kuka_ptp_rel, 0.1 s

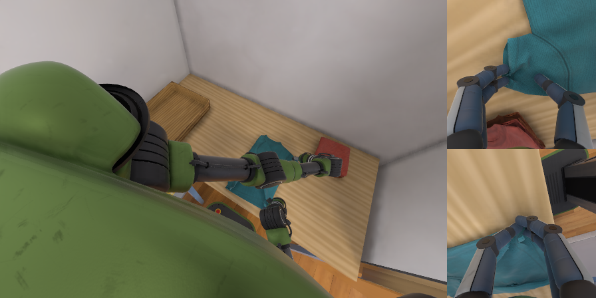R joints -45 -33 126 -35 -73 -114, 272 -113 21, 0 4 -100, -96 28 1, 0, tips 0 -5 145, 12 -1 144, -12 6 148. L joints -45 48 27 -39 -86 -70, 556 -160 20, -1 0 -100, 54 84 0, 42, tips 0 30 145, 12 -29 147, -12 -29 147. Torso joints 658. Base. Camera 86 32 843, 38 25 -89, 55 -84 0

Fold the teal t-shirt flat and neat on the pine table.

L: PTP_REL {A1 0.00, A2 0.08, A3 -0.17, A4 -0.01, A5 0.06, A6 0.06}
L: GRIP(41.6)
